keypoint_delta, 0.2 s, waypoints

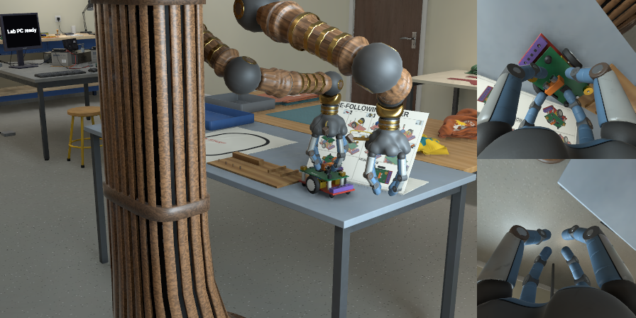R 429 567 1709, 0 100 0, 87 0 50, 38, tips 0 -29 179, 29 0 179, 0 29 179, -29 0 179. L 302 587 2035, -2 100 2, -85 -1 -52, 66, tips 0 38 179, 38 0 179, 0 -48 179, -37 0 178. Base. Camera 1467, 0 27 96, 100 1 0

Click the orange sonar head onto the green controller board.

R500500500496500498504500502t500500499i500500500m500500500r500500500 L500491500505500502497500497t500500500i500500500m500500500r499500500 B500500500
